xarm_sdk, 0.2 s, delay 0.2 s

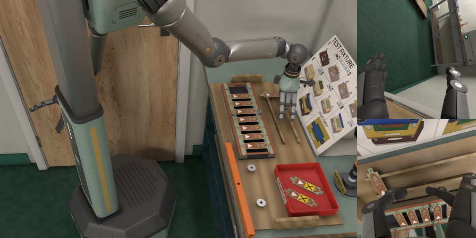R 600 -350 853, -3 -3 -100, -58 -81 4, 35, tips 0 -27 128, 23 98 133, 0 26 131, -23 103 129. L -218 254 655, -87 -17 -47, -50 39 77, 126, tips 0 76 145, 23 -74 147, 0 -74 147, -23 -74 147. Base. Camera -353 -1021 1845, 39 58 -71, 85 -53 3
right.set_servo_cartesian([600.2, -350.5, 853.3, 177.5, 0.1, -35.7])
right.set_gripper_position(237)
right.move_thumb(0.0, -27.3, 128.4)
right.move_index(23.0, 98.1, 133.1)
right.move_middle(0.0, 25.5, 130.8)
right.move_ring(-23.0, 102.7, 128.8)
left.set_servo_cartesian([-217.9, 253.6, 655.1, 121.2, -25.1, -93.3])
left.set_gripper_position(850)
left.move_thumb(0.0, 75.7, 144.9)
left.move_index(23.0, -74.1, 146.5)
left.move_middle(0.0, -74.1, 146.5)
left.move_ring(-23.0, -74.1, 146.5)
base.move(0.0, 0.0, 0.0)

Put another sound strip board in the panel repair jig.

right.set_servo_cartesian([647.8, -262.9, 839.1, 178.2, 0.0, -28.1])
right.set_gripper_position(239)
right.move_thumb(0.0, -27.2, 128.5)
right.move_index(23.0, 101.5, 129.6)
right.move_middle(0.0, 25.5, 130.5)
right.move_ring(-23.0, 102.7, 129.2)
left.set_servo_cartesian([-217.6, 254.2, 655.0, 121.2, -25.1, -93.3])
base.move(-0.1, 0.0, 0.0)
